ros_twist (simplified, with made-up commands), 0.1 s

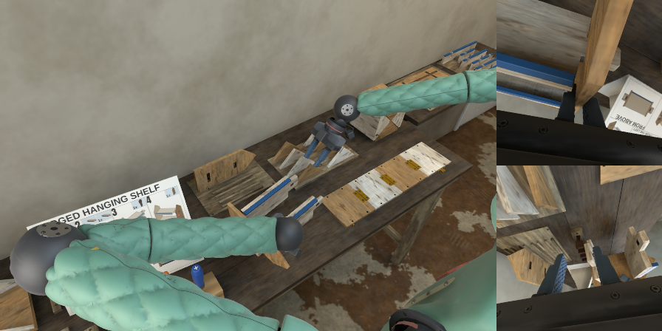R 720 -227 166, 1 60 -80, -100 1 0, 42. L 596 95 149, 65 0 -76, -14 98 -12, 12. Base. Camera 97 416 1045, 59 -36 -72, -54 -84 -3

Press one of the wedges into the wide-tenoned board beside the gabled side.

right_twist: {linear: {x: 0.013, y: 0.065, z: -0.056}, angular: {x: 0.22, y: 0.02, z: 0.02}}
right_gripper: {position: 0.042}
left_twist: {linear: {x: -0.042, y: -0.029, z: 0.029}, angular: {x: -0.62, y: -0.05, z: 0.67}}
left_gripper: {position: 0.000}
cmd_vel: {linear: {x: 0.000, y: 0.000}, angular: {z: 0.00}}
